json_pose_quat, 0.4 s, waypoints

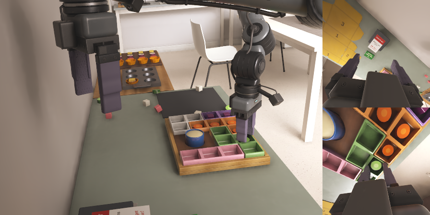R -40 -17 51, 0 0 -100, -87 -50 0, 39. L 394 187 337, 5 4 -100, 22 -98 -3, 94. Base. Camera 462 658 517, -32 -86 -41, -93 37 -7
{"right": {"position": [-0.040, -0.017, 0.051], "rotation": [0.002, 0.865, -0.502, -0.001], "gripper": 0.039}, "left": {"position": [0.394, 0.187, 0.337], "rotation": [0.018, -0.994, -0.108, -0.026], "gripper": 0.094}, "base": [0.000, 0.000, 0.000]}

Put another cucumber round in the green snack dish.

{"right": {"position": [-0.044, -0.027, 0.076], "rotation": [0.007, 0.863, -0.506, 0.002], "gripper": 0.044}}
